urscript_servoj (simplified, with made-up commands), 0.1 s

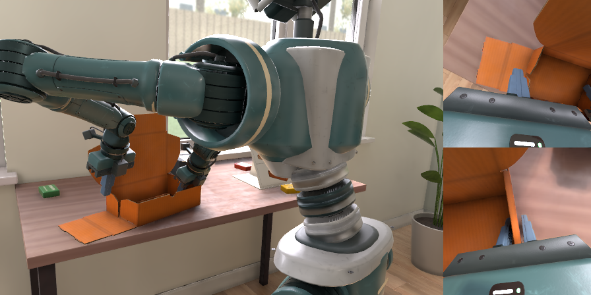R joints 86 28 -122 107 -143 67 -80, 487 -122 22, 56 -8 -83, 1 -99 10, 20. L joints 97 41 -116 112 64 -61 83, 484 161 97, 37 -2 -93, 5 -100 4, 0. Torso joints 345. Base. Camera -316 641 410, 63 -75 -20, -76 -65 4
right: servoj([1.5016, 0.4829, -2.1256, 1.8724, -2.4892, 1.1640, -1.3971])
right: rq_move(210)
left: servoj([1.6942, 0.7200, -2.0290, 1.9488, 1.1172, -1.0633, 1.4518])
left: rq_move(255)
set_torso([0.345])
set_base([0.000, 0.000, 0.0000])

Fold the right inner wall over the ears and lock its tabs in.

right: servoj([1.4715, 0.4761, -2.1362, 1.8595, -2.5458, 1.1781, -1.3424])
right: rq_move(211)
left: servoj([1.6898, 0.8308, -2.0048, 1.8381, 1.3944, -1.0456, 1.1874])
set_torso([0.344])
set_base([0.000, 0.000, 0.0001])
